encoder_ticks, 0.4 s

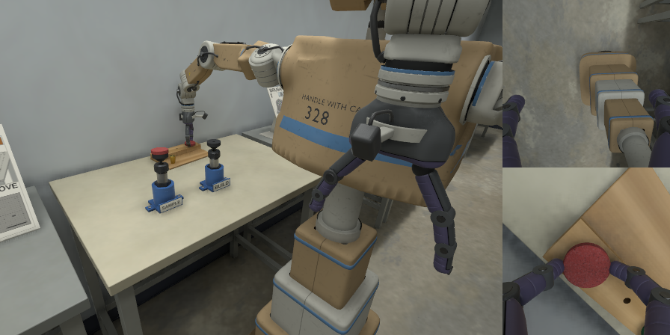R joints 54 101 -135 47 -14 48 26, -39 -792 46, 0 0 -100, 70 71 0, 45, tips 0 -31 146, 0 31 146. L joints 129 20 -104 100 -84 35 -103, 368 178 309, 0 0 -100, 0 -100 0, 126, tips 0 75 146, 0 -74 147. Torso joints 579. Base. Camera 660 250 506, -66 -61 -43, -69 72 4
2667,3196,513,2587,1886,2596,2342,45,0,-31,146,0,31,146,3514,2278,861,3182,1091,2450,873,126,0,75,146,0,-74,147,579,0,0,2048

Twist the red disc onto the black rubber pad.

2528,3245,702,2646,1808,2583,2287,30,0,-16,142,0,8,140,3514,2279,861,3183,1091,2450,873,126,0,75,146,0,-74,147,579,0,0,2048
